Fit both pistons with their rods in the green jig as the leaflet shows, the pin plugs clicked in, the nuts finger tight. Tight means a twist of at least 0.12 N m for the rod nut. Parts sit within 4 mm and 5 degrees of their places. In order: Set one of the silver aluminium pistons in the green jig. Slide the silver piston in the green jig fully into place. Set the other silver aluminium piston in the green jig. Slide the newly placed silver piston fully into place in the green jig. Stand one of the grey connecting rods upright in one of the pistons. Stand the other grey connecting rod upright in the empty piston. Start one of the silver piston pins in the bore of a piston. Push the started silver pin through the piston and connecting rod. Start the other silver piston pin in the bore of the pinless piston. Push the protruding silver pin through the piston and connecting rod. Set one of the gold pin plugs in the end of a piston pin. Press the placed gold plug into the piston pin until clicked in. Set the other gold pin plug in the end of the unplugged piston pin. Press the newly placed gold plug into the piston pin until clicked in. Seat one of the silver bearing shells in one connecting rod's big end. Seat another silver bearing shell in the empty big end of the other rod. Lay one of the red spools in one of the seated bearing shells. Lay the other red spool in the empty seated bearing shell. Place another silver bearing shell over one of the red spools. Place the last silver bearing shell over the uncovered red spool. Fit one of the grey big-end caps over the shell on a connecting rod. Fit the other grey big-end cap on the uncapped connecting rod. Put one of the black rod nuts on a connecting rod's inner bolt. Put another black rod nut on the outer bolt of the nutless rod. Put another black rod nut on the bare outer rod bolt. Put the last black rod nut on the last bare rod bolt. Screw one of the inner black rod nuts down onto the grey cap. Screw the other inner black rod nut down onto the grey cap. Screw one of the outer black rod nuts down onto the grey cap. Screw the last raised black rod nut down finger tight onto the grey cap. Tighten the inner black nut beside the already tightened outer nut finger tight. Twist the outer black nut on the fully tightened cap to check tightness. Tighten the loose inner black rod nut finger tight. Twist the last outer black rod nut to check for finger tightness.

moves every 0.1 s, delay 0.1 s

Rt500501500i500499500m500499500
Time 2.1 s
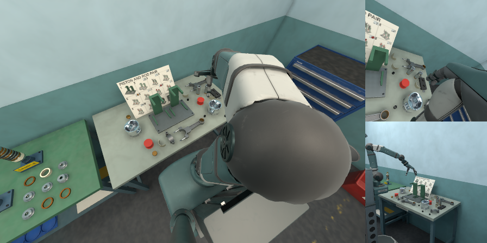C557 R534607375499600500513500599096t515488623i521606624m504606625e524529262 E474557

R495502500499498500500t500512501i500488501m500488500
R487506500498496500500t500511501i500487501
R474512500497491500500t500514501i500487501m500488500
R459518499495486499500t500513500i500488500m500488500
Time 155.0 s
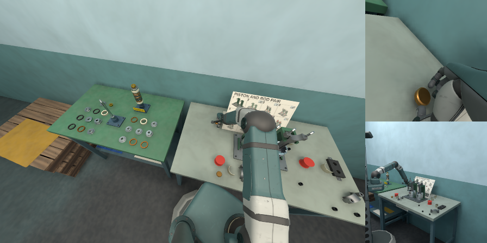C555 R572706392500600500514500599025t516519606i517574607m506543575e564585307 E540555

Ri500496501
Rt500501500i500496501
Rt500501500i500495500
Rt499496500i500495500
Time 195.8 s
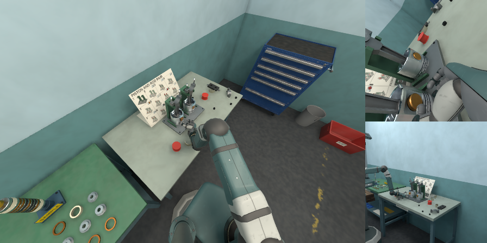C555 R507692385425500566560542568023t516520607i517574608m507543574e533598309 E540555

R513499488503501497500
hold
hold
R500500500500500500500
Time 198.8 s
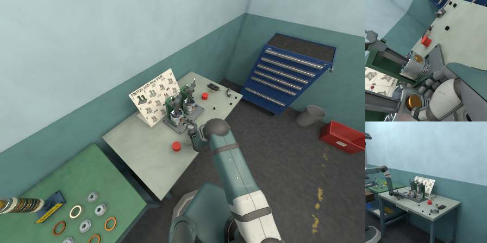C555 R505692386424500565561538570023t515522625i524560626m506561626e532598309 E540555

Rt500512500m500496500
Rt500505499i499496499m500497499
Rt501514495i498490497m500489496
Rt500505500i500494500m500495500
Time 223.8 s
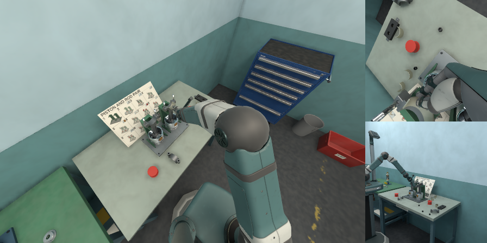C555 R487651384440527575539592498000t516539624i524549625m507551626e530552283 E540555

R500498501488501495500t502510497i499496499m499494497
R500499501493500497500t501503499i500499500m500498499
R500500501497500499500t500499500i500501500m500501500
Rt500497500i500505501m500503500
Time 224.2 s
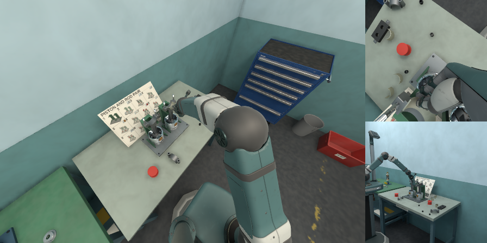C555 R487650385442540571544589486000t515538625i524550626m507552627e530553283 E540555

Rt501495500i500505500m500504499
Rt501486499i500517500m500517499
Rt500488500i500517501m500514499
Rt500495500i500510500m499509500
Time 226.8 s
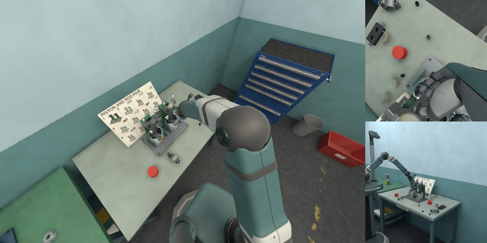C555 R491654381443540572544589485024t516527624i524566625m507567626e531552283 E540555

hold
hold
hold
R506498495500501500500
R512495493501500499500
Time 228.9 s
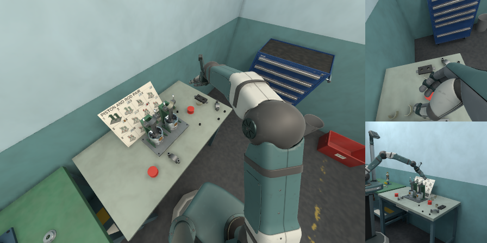C555 R517618405433561542574552543024t516527624i524566625m507567626e544550283 E540555

B512500500
B520500500
B526500500
B533500500
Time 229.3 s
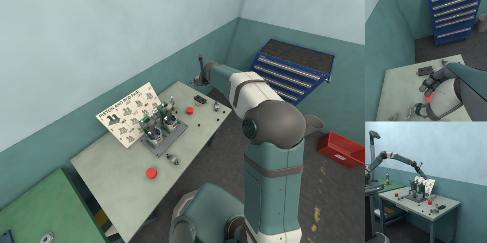C555 R517618405433561543574552543024t516527624i524566625m507567626e545550285 E540555

B539500500
B545500500
B550500500
B555500500
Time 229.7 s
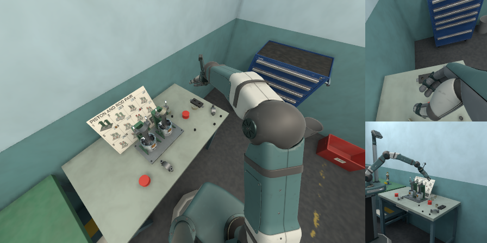C555 R517618405433560543574552543024t516527624i524566625m507567626e546550286 E540555

B560500500
B564500500
B568500500
B571500500
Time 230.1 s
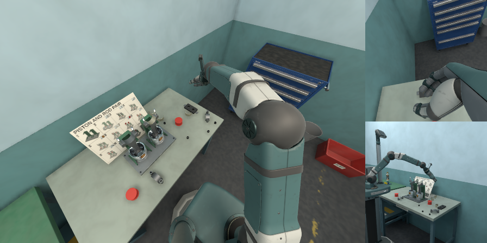C555 R517618405433561543574552543024t516527624i524566625m507567626e547550286 E540555

B573500500
B576500500
B578500500
B578500500
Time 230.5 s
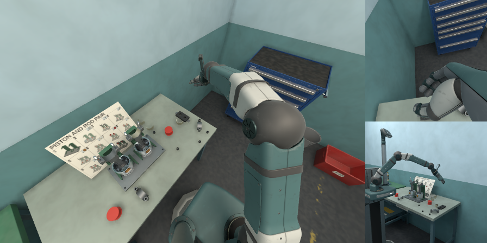C555 R517618405433561543574552543024t516527624i524566625m507567626e547550287 E540555

B578500500
B577500500
B577500500
B575500500
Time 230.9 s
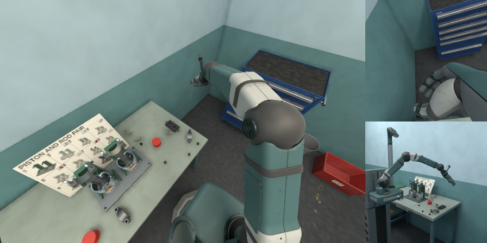C555 R517618405433561543574552543024t516527624i524566625m507567626e547550287 E540555

B572500500
B569500500
B566500500
B562500500
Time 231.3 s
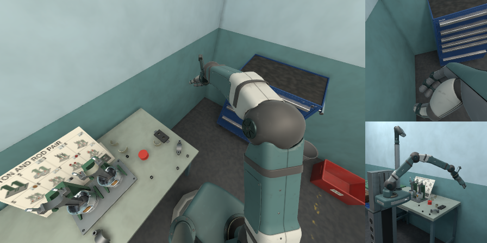C555 R517618405433561543574552543024t516527624i524566625m507567626e546550286 E540555

B558500500
B553500500
B548500500
B542500500
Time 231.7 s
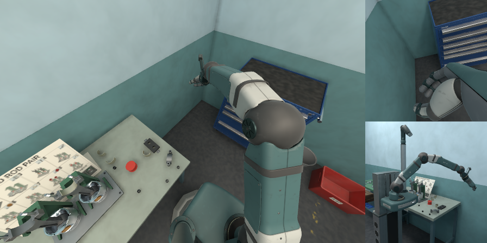C555 R517618405433560542574552543024t516527624i524566625m507567626e546550285 E540555

B536500500
B530500500
B523500500
B516500500
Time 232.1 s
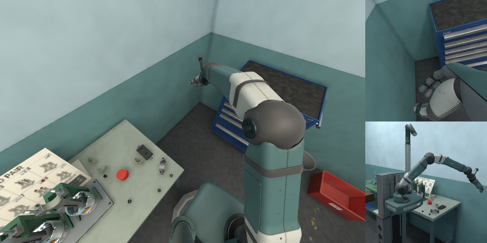C555 R517618405433560542574552543024t516527624i524566625m507567626e545550284 E540555

B509500500
B504500501
B501500506
B500500515
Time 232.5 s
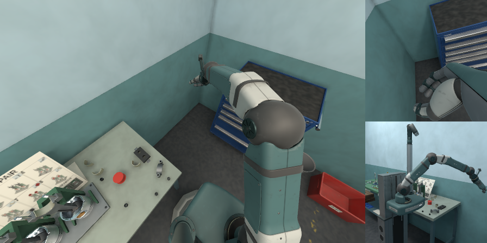C555 R517618405433560543574552543024t516527624i524566625m507567626e544550283 E540555

B499500526
R499500500 B500500535
B500500543
R499500500 B500500551
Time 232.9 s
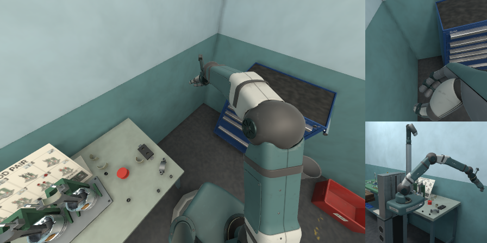C555 R517618405433560543574552543024t516527624i524566625m507567626e543550284 E540555

B500500559
R498499499 B500500565
B500500571
B500500576
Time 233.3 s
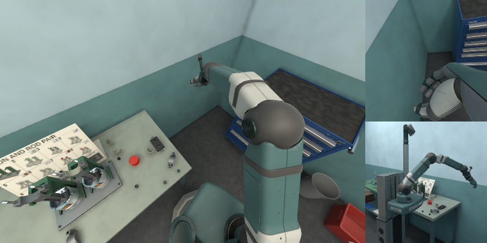C555 R516618405433560542574552543024t516527624i524566625m507567626e542550283 E540555

B500500580
B500500584
B500500587
B500500587
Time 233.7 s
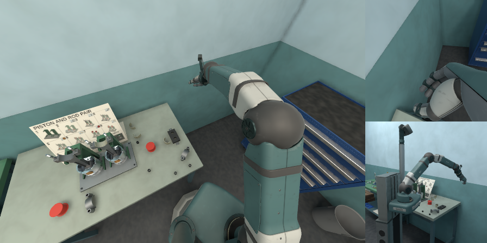C555 R516618405433560542574552543024t516527624i524566625m507567626e542550283 E540555

B500500587
B500500586
B500500585
B500500582
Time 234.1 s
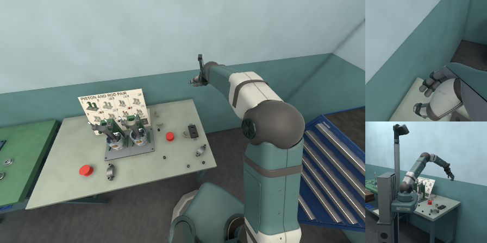C555 R516618405433560542574552543024t516527624i524566625m507567626e542550283 E540555

B500500578
B500500572
B500500566
B500500560
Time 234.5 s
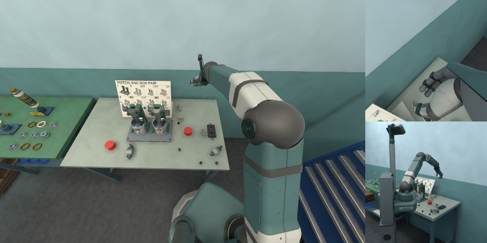C555 R516618405433560542574552543024t516527624i524566625m507567626e543550283 E540555

B500500553
B500500545
R501500500 B500500536
B500500527
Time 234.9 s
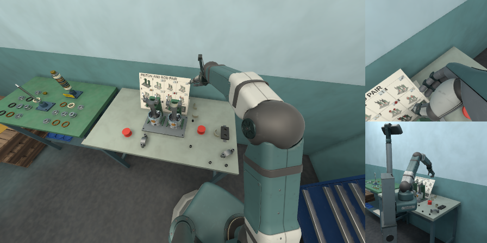C555 R517618405433560542574552543024t516527624i524566625m507567626e543550283 E540555

R501500500 B500500518
R502500500
hold
hold
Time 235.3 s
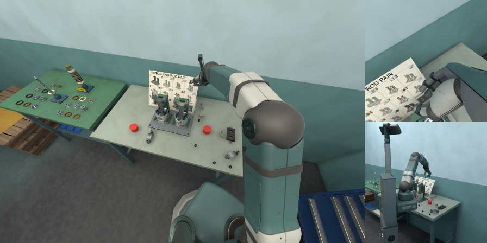C555 R517618405433561543574552543024t516527624i524566625m507567626e545550284 E540555

hold
hold
R503508503501498498500i500499500m500499500
R508517507501496496500t500501500
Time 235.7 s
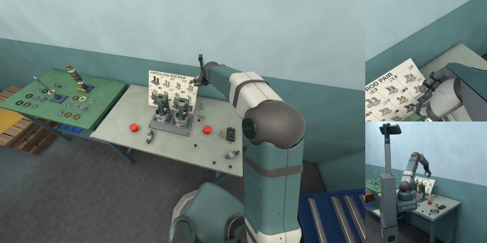C555 R517618405433561543574552543024t516527624i524566625m507567626e544550284 E540555

R513532512502492492500
R518544517504489489500
R522555521505486486500
R525561524505484484500
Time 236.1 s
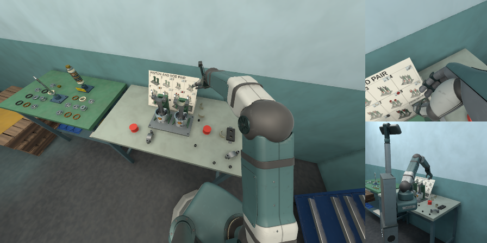C555 R523633411436567537574541554023t516528624i524565625m507566626e546559293 E540555

R526564525505484483500
R527565525505484483500
R527565524505484483500
R527564524504484482500
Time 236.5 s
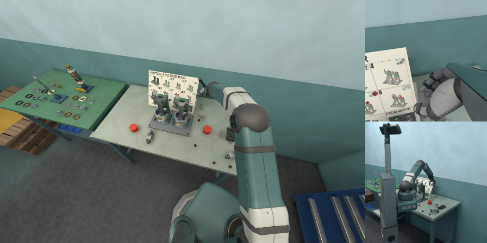C555 R533659420446580527566520572023t516528624i524565625m507566626e549578305 E540555

R524559522504485483500
R521552520503487485500
R516538515503490489500
R511526510502494493500
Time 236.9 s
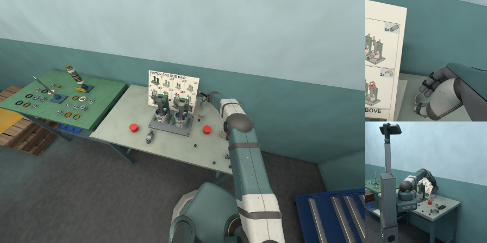C555 R543683429460589521552504585023t516528624i524565625m507566626e552601312 E540555

R506512505502497496500
R503504501
hold
hold
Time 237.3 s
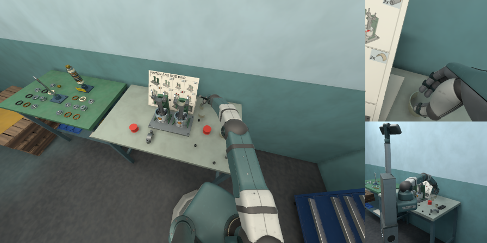C555 R545687431463591521549500587023t516528624i524565625m507566626e553605312 E540555

hold
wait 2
R499499500
hold
hold
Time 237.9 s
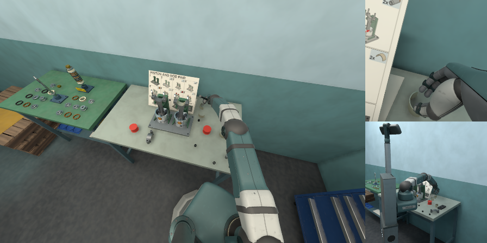C555 R545687431463591521549500587023t516528624i524565625m507566626e553605312 E540555

R500500500
hold
R500504500
R499512500499499499500
R499520499
R499526499499499499500
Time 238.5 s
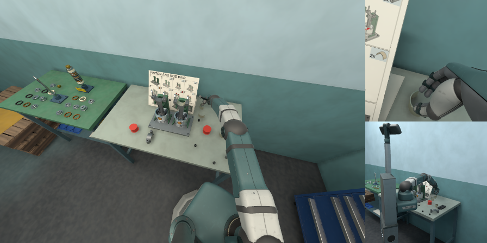C555 R544690431464591520548500588023t516528624i524565625m507566626e553609313 E540555

R500526499500499499500
R500523500
R500515500
R500507500
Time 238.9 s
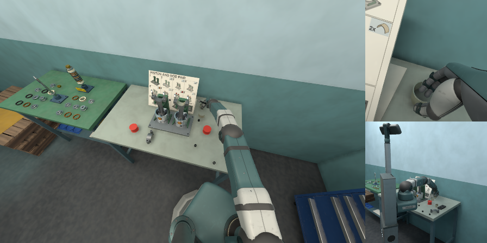C555 R544700430464591519547500588023t516528624i524565625m507566626e553618313 E540555

R500501500
hold
Rt499505500i500495500m500494500
hold
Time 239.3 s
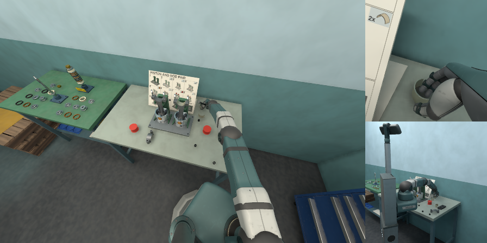C555 R544701430464591519547500588021t515529624i524565626m507565626e553618313 E540555

Rt500505500i500494500m500494500
Rt500505500i500494500m500494500
Rt500505500i500494500m500494500
Rt500505500i500494500m500494500
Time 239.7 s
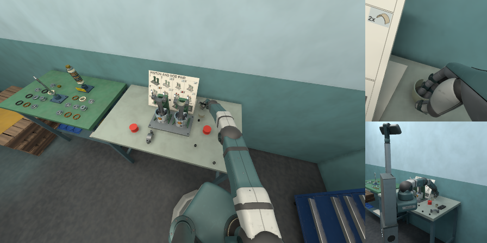C555 R544701430464591519547500588006t515535625i524557626m507556626e553618313 E540555

Rt500505500i500494500m500494500
Rt500505500i500495500
Rt500503499i499498499m499498499
Rt501508497i498497498m499497497
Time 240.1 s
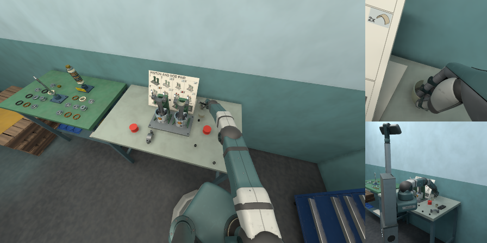C555 R544701431464591519547500588001t515537625i524553626m507553627e553618313 E540555

Rt501513495i498495497m499494496
hold
Rt501512496i499494498m500493497
R500496500
